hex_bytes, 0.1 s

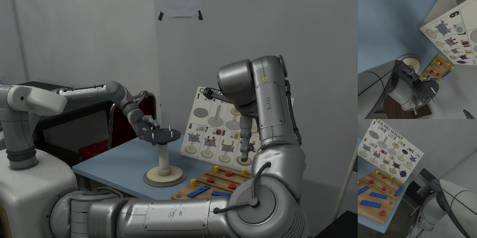R 183 374 861, 0 100 0, 68 0 73, 104, tips 9 -10 133, 25 112 135, 7 113 135, -11 113 131. L -95 449 1226, 59 -5 -80, -13 -99 -3, 29, tips 15 -28 134, 26 -74 136, 7 -74 135, -11 -43 70. Base. Camera 611, -1 31 95, 100 5 0

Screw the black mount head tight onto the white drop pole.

8008008008008008000008008008008008008008008008008008008007FC8067AA800800800B63800800800800800800800800800800800800800800800
